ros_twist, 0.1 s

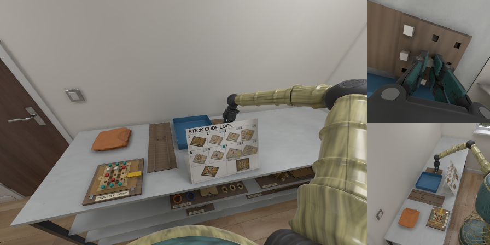R 771 -550 898, 0 0 -100, -100 8 0, 14. Base. Camera 135 -24 1501, 77 -21 -60, -27 -96 0

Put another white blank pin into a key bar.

twist: {linear: {x: 0.001, y: -0.003, z: 0.041}, angular: {x: 0.00, y: 0.00, z: 0.00}}
gripper: {position: 0.000}
cmd_vel: {linear: {x: 0.000, y: 0.000}, angular: {z: 0.00}}
